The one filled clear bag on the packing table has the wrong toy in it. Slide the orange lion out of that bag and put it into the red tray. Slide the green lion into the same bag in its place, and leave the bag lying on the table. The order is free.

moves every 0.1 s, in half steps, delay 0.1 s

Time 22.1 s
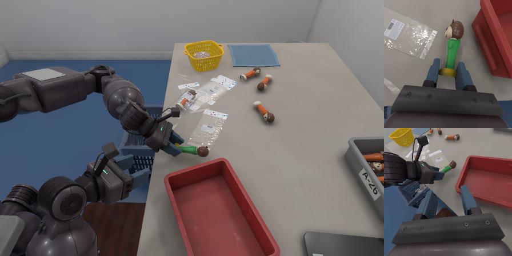C545 R469621340564541566572500430052e426669257 L491653382571570491486501401035e413634459

L498532500
L502522500500500500519
L502510500
hold
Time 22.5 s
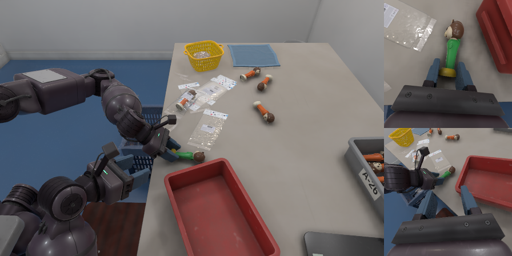C545 R469621340564541565572500430052e426669257 L489659381571570491487501401035e411637459

hold
hold
hold
hold
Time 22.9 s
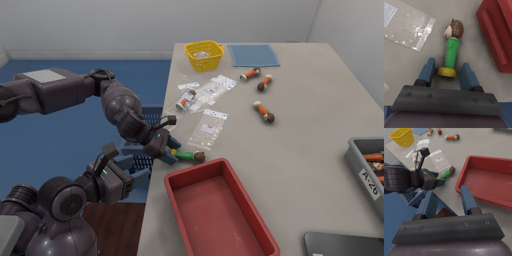C545 R469621340564541566572500430052e426669257 L489659381571570491487501401053e411637458

hold
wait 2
L502474500
L502446502500498502493
L502436509496498501500e508462510
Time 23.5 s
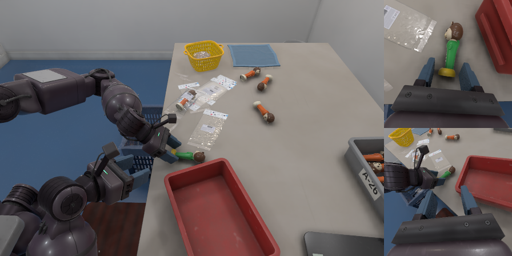C545 R469621340564541565572500430052e426669257 L489656381570570491488500401054e412637459

L504448519489496502500e496462518
L509464535478490505493
L512476548471484510500
L514480556467484509493
